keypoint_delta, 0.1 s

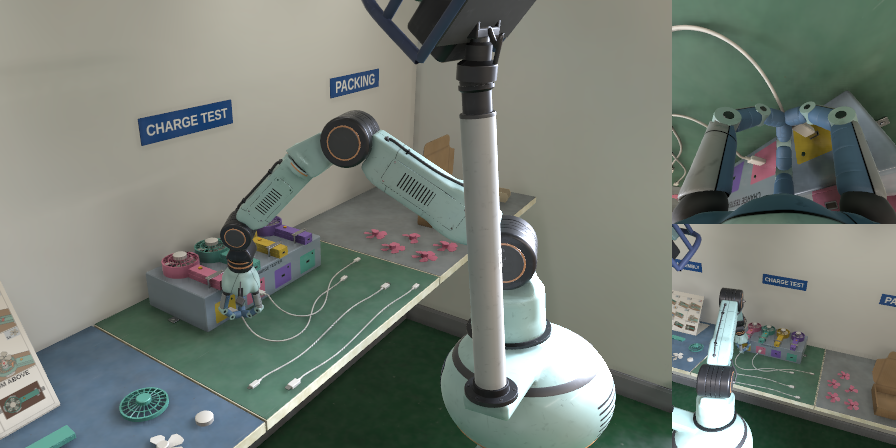R -241 760 1240, -7 99 15, -92 -12 37, 0, tips 0 -6 133, 7 4 134, -5 3 133. Base. Camera 796, 0 38 92, 100 1 0

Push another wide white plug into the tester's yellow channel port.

R498500502500500500500500500t500511492i485491487m514492487
